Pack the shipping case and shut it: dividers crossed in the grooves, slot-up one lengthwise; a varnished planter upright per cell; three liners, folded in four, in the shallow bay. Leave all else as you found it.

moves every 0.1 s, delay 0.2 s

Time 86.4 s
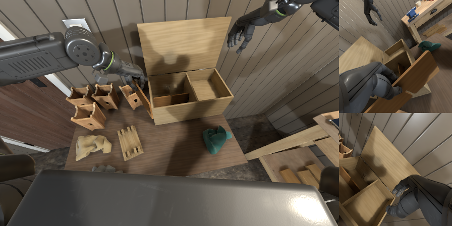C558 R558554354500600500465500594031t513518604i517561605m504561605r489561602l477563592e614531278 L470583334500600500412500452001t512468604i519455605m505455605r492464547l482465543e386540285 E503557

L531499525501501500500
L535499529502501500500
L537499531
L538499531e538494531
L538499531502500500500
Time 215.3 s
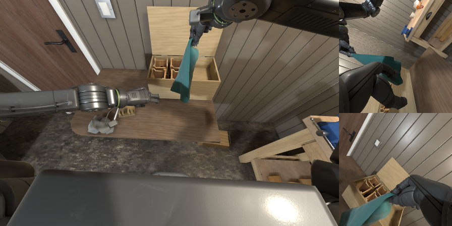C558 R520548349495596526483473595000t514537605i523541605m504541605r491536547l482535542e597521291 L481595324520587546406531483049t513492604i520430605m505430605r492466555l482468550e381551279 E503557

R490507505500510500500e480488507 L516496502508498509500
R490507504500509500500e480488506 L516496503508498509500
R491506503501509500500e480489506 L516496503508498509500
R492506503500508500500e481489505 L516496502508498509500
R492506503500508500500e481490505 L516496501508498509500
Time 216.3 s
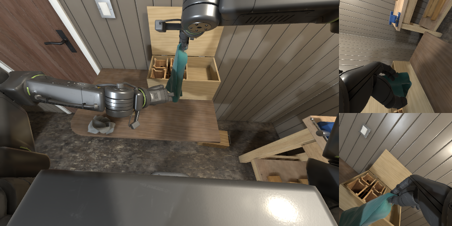C558 R512554353502597526508474596000t514537605i523541605m504540605r491536547l482535542e582511295 L493592327495576565402509482049t513492604i520430605m505430605r492466555l482468550e399549300 E503557

R496503501500505500500e486492500 L512497500506499507500
R496502501500504500500e487492500 L511497501506498506500
R496502501500504500500e488492499 L511498501506499506500
R497502501e488492498 L510498501505499506500
R497501500500503500500e490492498 L509498500504499505500
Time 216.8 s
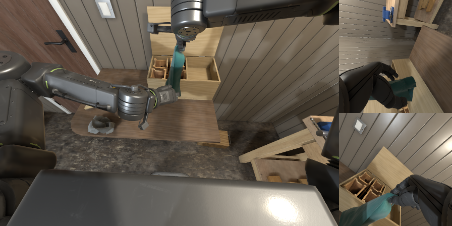C558 R510556354504596526514474595000t514537605i523541605m504540605r491536547l482535542e576507295 L497591328487570570402502481049t513492604i520430605m505430605r492466555l482468550e408547306 E503557

R498501500e491492497 L508498500504499505500e518491509
Re493492497 L507498500503499504500e517488508
L507499500503499504500e515486507
Re494493496 L507498499503499503500e515486505
R500500499500501500500 L505499499503499503500e515486504
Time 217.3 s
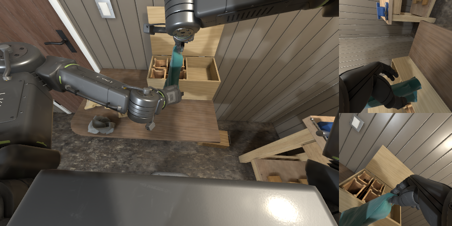C558 R509556355505596526517474595000t514537605i523541605m504540605r491536547l482535542e573504293 L501590328482565574402496479049t513492604i520430605m505430605r492466555l482468550e416543310 E503557

Re493491494 L504498499e512486503
L503499499501500502500e510487501
Re493491494 Le507488501
L502500499501500501500e505488501
Re492491495 Le505488500
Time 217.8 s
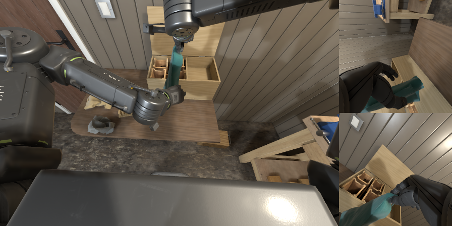C558 R509556355505597526518474595000t514537605i523541605m504540605r491536547l482535542e571501291 L502590329479562576403493478049t513492604i520430605m505430605r492466555l482468550e421537311 E503557

R499499499 L501499499
R500500499500501500500e492493495 Le504489499
Re494495496 L501499499
L501499499500500501500
Le505494499
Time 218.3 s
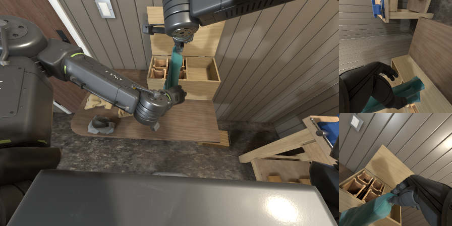C558 R509557355505597526518474595000t514537605i523541605m504540605r491536547l482535542e568497289 L503590329478561576403492478049t513492604i520430605m505430605r492466555l482468550e423533311 E503557

hold
R500499499 Le505489498
L501499499501500500500
hold
L501499499
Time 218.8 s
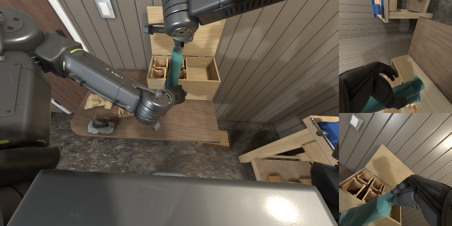C558 R509557355505597526518474595000t514537605i523541605m504540605r491536547l482535542e567497289 L503590329478561576403492478049t513492604i520430605m505430605r492466555l482468550e424529311 E503557

hold
hold
L500500500
L500501501t500499500
L499503503t500494500i500503500m500503500r500500499e501499499
L498504505t500497500i500502500m500502500r499500500e500500499
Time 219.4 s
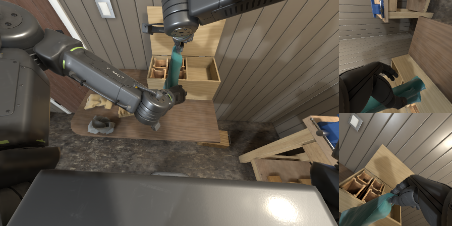C558 R509557355505597526518474595000t514537605i523541605m504540605r491536547l482535542e567497289 L503590329478560577403492478049t513491604i520430605m505430605r492466555l482468550e425529311 E503557

L497506507t500496500i500502500m500502500e498502499
L496507508t501491499i500505500m500505499r500500498l500499498e494507500
L496509510t500501500i500501500m500501500r501500500l500499500e494508500
L495509512t500495500i500504500m500504500
L495510512t499500500m500502500r500500501l500500501
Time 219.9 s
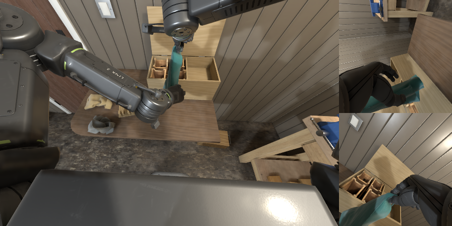C558 R509557355505597526518474595000t514537605i523541605m504540605r491536547l482535542e568497289 L502593332478560577403492478036t513484604i520434605m505435605r492466554l482467549e424530311 E503557

L496509511t500498500i500502500m500501500
L496508509t500491499i499505499m500505499r500500499l500500499
L497507508t500497500i500505500m500505500r500500501l500501500
L496505506t500497500i500503500m500502500r500499500
L496504504t500502501m500501501r500500501l500500501
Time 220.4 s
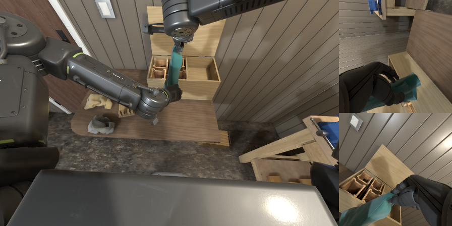C558 R509557355505597526518474595000t514537605i523541605m504540605r491536547l482535542e568497289 L500596337478560577403492478026t513479604i519440605m505439605r492467555l482467549e421533311 E503557

L495503503t500500501i500501500m500501500
L495502502t501493499i500504499m500504499r500500499l500499499
L494502501t500497500i500504500m500504500r499500500l501500500
L494502501t500495499i500502500m500503500r500500499
L495502501t499501501m500501501r500500501
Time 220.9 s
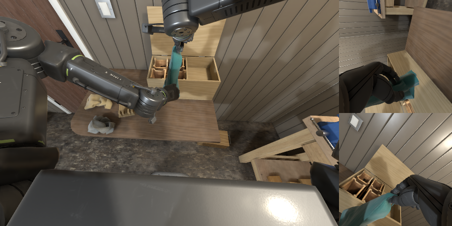C558 R509557355505597526518474595000t514537605i523541605m504540605r491536547l482535542e568497289 L498598339478560577403492478020t513476604i520444605m505443605r491466555l482467550e419534310 E503557

L496501501t500498500i500501500m500501500
Lt501492498i500505499m500505498r500500499l500500498
Lt500498499i500501500m500501499r500500499l499500500
Lt500503500m500500501r499500500
Li500499501m500499501r500500501l500500501
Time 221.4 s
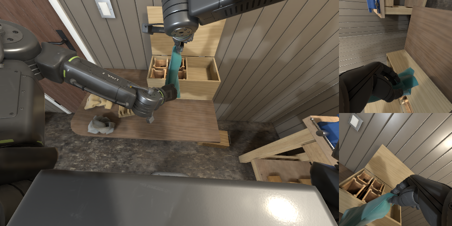C558 R509557355505597526518474595000t514537605i523541605m504540605r491536547l482535542e568497289 L496598340478560577403492478012t513471603i520446605m505446604r492466555l482467549e417535309 E503557

hold
hold
hold
hold
hold
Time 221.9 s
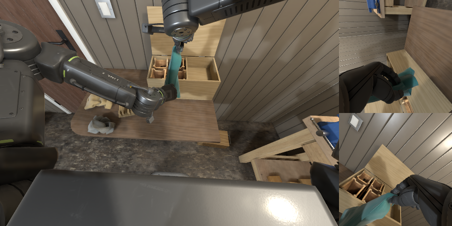C558 R509557355505597526518474595000t514537605i523541605m504540605r491536547l482535542e568497289 L496598340478560577403492478018t513476604i520446606m505446605r492466556l482467550e417535309 E503557

Lt500496500i500506499m500505500
Li500506500
Li500505500m500505500
Lt500497500i500505500m500505500
Lt500497500i500506500m500505500
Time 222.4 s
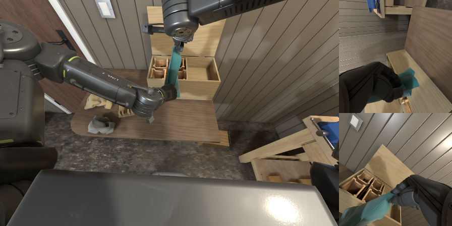C558 R509557355505597526518474595000t514537605i523541605m504540605r491536547l482535542e568497289 L496598340478560577403492478009t513473604i520451605m505450605r492466556l482467550e417535309 E503557

Lm500505500
Lt500497500i500506499m500505500
Lt499497501i500506499m500505500
Lt499496501i500505499m500505500
Lt500495500m500505500
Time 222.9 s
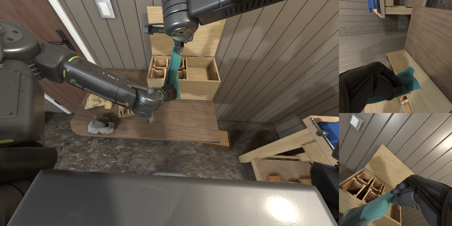C558 R509557355505597526518474595000t514537605i523541605m504540605r491536547l482535542e568497289 L496598340478560577403492478000t513469605i521459605m505458606r492466556l482467550e417535309 E503557

Lt500492499
Lt500491499
Lt501487496i498505498m499506496r500500499l500500499
Lt502479492i496508497m498511494r500500497l500500498
Lt503471488i495511495m498514491l501500498
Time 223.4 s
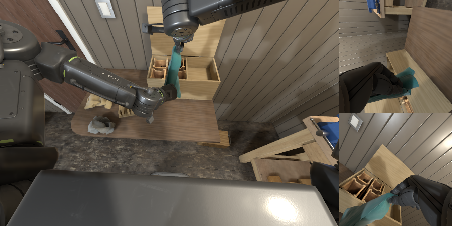C558 R509557355505597526518474595000t514537605i523541605m504540605r491536547l482535542e568497289 L496598340478560577403492478000t512468606i521460605m505458607r492466556l482467550e417535309 E503557

Ll501499498
Lr500500498l501499498
Lt503476490r500500498
Lt503477490r500500498l500500498
Lr500500498l500500498
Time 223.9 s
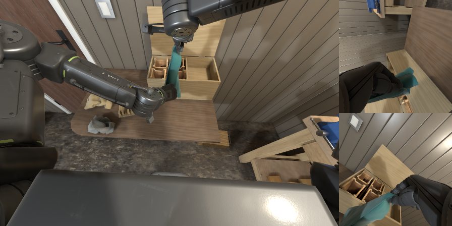C558 R509557355505597526518474595000t514537605i523541605m504540605r491536547l482535542e568497289 L496598340478560577403492478000t512463605i520463604m506458607r492466552l483466547e417535309 E503557

Lr500500498
Lr500500498l500500498
Lr500499498
Ll500499498
hold
R500499498501499500500 L500499498r499499499
R500500499 L500499498499500500500
R500500499500498500500 L500498497
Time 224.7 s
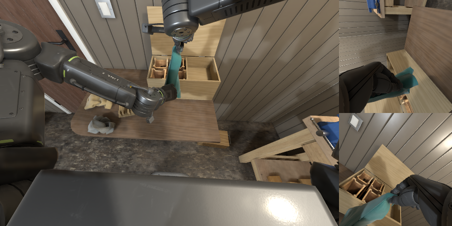C558 R509557355505597526518474595000t514537605i523541605m504540605r491536547l482535542e568497289 L496598340478560577403492478000t512463605i520463604m506458607r492465548l482465543e417535309 E503557

R501500500500497499500 L501498496498500500500r500499499
R501500500500495499500 L501498495497500500500
R501500501500494498500 L501497495496501500500
R500500501500491497500 L501497494496501499500
R500501502500489496500 L500496493495501499500
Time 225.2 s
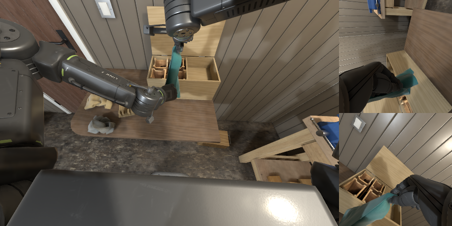C558 R509557355505596526513473596000t514537605i523541605m504540605r491536547l482535542e569497289 L496598339478563575403491479000t512463605i520463604m506458607r491464547l482465543e417534309 E503557

R500502503500487496500 L500496492495501499500
R500503504500485496500 L501495491494501498500
R500504505500483495500 L501494489493501498500
R500504506500482495500e510506502 L501493488491501498500
R500504506500481494500 L501492487491502498500
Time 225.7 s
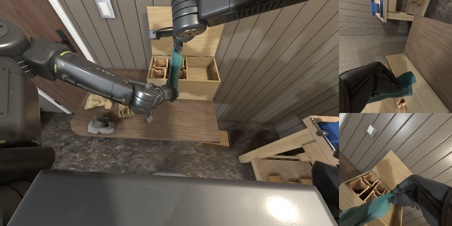C558 R509558357506596527493474596000t514537605i523541605m504540605r491536547l482535542e573499289 L497597335481569570402492481000t512463605i520463604m506458607r492464547l482465543e415532307 E503557

R499505506501481494500 L501491487490502498500e496486493
R499506505501481494500 L502490486490502498500
R499507505500481494500 L502489486489502498500
R498508505500481494500t502522490 L503488486489502498500
R498509505500481495500 L503488486488501497500
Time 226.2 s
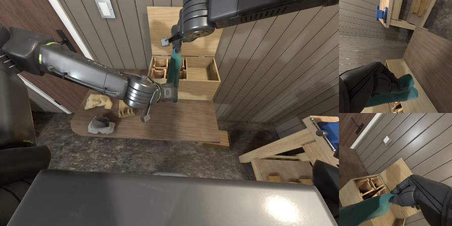C558 R508561360507595529462476589000t513538605i523541605m504541605r491536547l482535542e577502290 L497593329485580559401492485000t512463605i520463604m506458607r492464547l482465543e413527305 E503557

R498510504500481495500 L503487486488501497500
R498510504500481495500 L502487487488502497500
R498510503500481494500 L503486487488502498500
R497510502500481494500e502508505 L503486488489502498500
R497511501500481494500e501507505 L503486488489502498500
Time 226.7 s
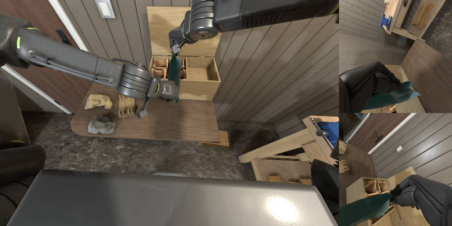C558 R507565362507595530440480577000t513538605i523541605m504541605r491536547l482535542e580506293 L498589324489588546401494488000t512463605i520463604m506458607r492464547l482465543e410521301 E503557

R497511500500481494500 L503486489489502497500e498488492
R497511499500481494500 L503486490488502497500
R497510498500481495500 L503487491489502497500
R498511497500481495500 L503488492489502498500
R498510497500481494500 L503489492490502498500
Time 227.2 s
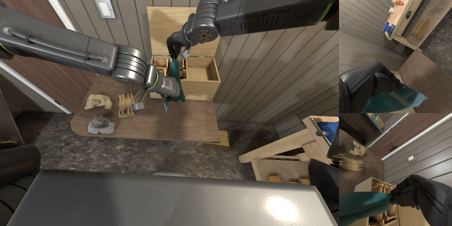C558 R506570363506595532420486558000t513538605i523541605m504541605r491536547l482535542e581510295 L500584320493595532400496492000t512463605i520463604m506458607r492464547l482465543e409517298 E503557

R498510497500481494500 L503489493490501498500
R498509497500481494500 L503490493491501498500
R498508499500482495500 L502491493492501498500
R498507500500483495500 L502493493493502498500
R499506501500485496500 L501494493494501498500
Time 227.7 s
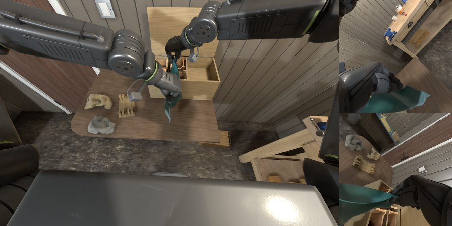C558 R505574363505594533406494532000t512538605i523541605m504542605r491536547l482535542e583518298 L501579316497598518400498495000t512463605i520463604m506458607r492464547l482465543e408517297 E503557

R499505501500487496500 L501495494495501499500
R499504500500490497500 L501496494496501499500e500501500
R499502500501493498500 L501496495496501499500
R500501499501495498500 L501497496
R500500499 L501497497498500500500
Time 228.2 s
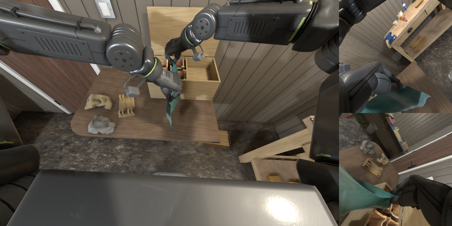C558 R504576363504594534402498518000t512538605i523540605m504542605r491536547l482535542e584525301 L501577314499599511400499496000t512463605i520463604m506458607r492464547l482465543e407518297 E503557

R500500499500498499500e496500502 L501498497498500500500
R500500499500498499500
R500500499 L500499498
hold
hold
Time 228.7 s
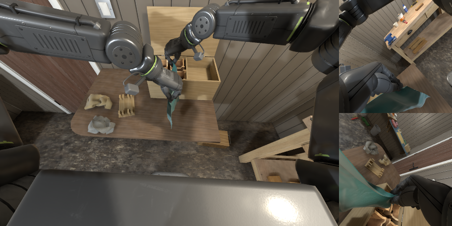C558 R504576364505594534401500514000t512538605i523540605m504542605r491536547l482535542e583525301 L502577314499600509400499496000t512462605i520463604m506458607r492464547l482465543e407518297 E503557

hold
hold
hold
hold
hold
hold
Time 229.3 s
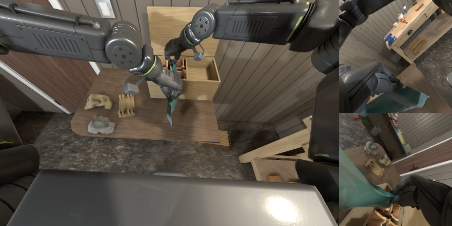C558 R504576364505594535401500514000t512538605i523540605m504542605r491536547l482535542e583525301 L501577314499600509400499496000t512462605i520463604m506458607r492464547l482465543e407518297 E503557

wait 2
R500501498 L500501497
R500503497 L501503496501500500500
R501506495 L501506494502500500500
R501509494 L501509493503500500500
R502512493 L501511491504500500500
R502515492499500500500 L502514489505500500500
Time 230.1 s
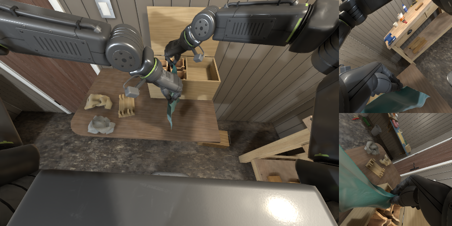C558 R504579362505594535401500514000t512538605i523540605m504542605r491536547l482535542e584525301 L502579312499599511400500496000t512462605i520463604m506458607r492464547l482465543e407518297 E503557

R503518491 L503517488506500500500
R505520491 L504519487507501500500
R509521491500500501500 L507520488506501501500e515497508
R512521492500500502500 L511520490e520498511
R515520494500500503500 L515520493502500502500e524502515
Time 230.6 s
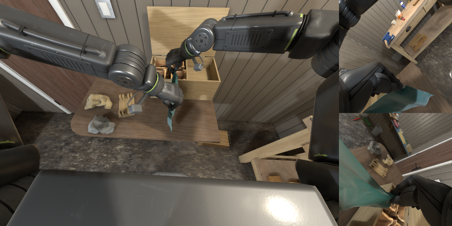C558 R506586360505594534401500514000t512538605i523540605m504542605r491536547l482535542e586528301 L503585309499598519400500497000t512462605i520463604m506458607r492464547l482465543e410517298 E503557

R518519496500500503500 L517519495501500503500
R518519497500499503500e515512495 L518519497500500503500
R519518498501499503500e515513495 L519518498500500503500
R518517498501500503500e516515494 L519518498500500503500
R518518498500500503500e516517494 L519518497500500503500
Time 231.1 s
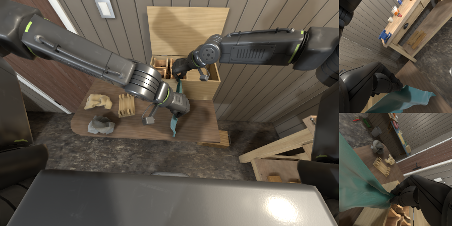C558 R513595358500594534401495513000t512538605i523540605m504542605r491536547l482535542e592532299 L510594307495598520400495497000t512462605i520463604m506458607r492464547l482465543e421518305 E503557

R519517497500500503500 L519518497500500503500
R519517498500500503500 L519517497
R519517498 L519517498500500502500
R519517498501500502500 L519517498501500502500
R519516497 L519516498501500502500
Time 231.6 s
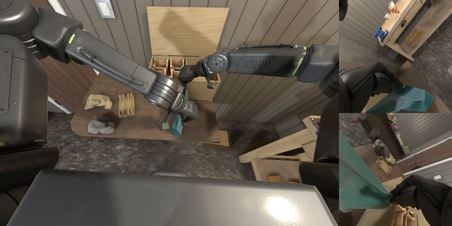C558 R520602358496594534401491514000t512538605i522540605m504542605r491536547l482535542e599539296 L517601307491598520400492497000t512462605i520463604m506458607r492464547l482465543e432523311 E503557

R519516497501500502500 L520516497500500502500
R520516497500500502500 L520516497500500502500
R520515498500500502500 L520516497
R520516498500500502500 L520516498500500502500
R519515498 L519516498
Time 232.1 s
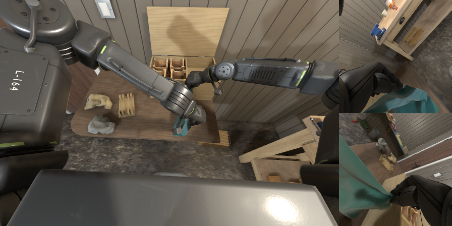C558 R528609358494593535402488513000t512538605i522540605m504542605r491536547l482535542e605546292 L526608306488597520401488497000t512462605i520463604m506458607r492464547l482465543e443528314 E503557

R519516497500500502500 L519516498500500502500e527510502
R519515497 L519516497
R519516498501500502500 L519515497501500501500
R519515498 L519515498501500501500
R518515498501500501500 L518514498500500502500e521518501
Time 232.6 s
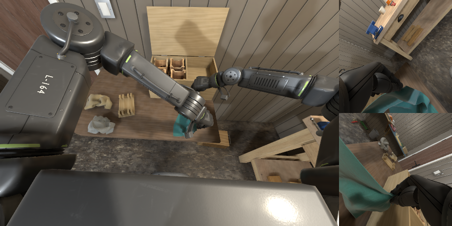C558 R537616357491593535402485514000t512538605i522540605m504542605r491536547l482535542e609553287 L535616306485597520401485497000t512462605i520463604m506458607r492464547l482465543e454533315 E503557

R517514498500500501500 L517514498e517525502
R515512498500500501500 L515512498500500501500e513525502
R512510498500500501500 L512510498e508523502
R509507498 L510508498e507520501
R507506498500500501500 L507506498e504519501
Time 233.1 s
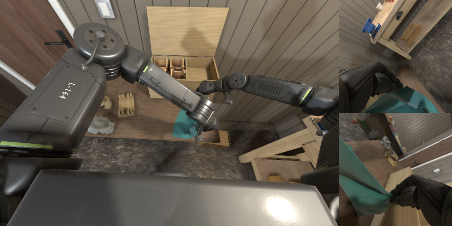C558 R544621357489593536402484513000t512538605i522540605m504542605r491536547l482535542e612559283 L541621305483597520401483497000t512462605i520463604m506458607r492464547l482465543e461541316 E503557

L505504499e502517501
R502502499 L502503499500500501500e500514501
Le501510500
R500500499e500500500
Re500498500
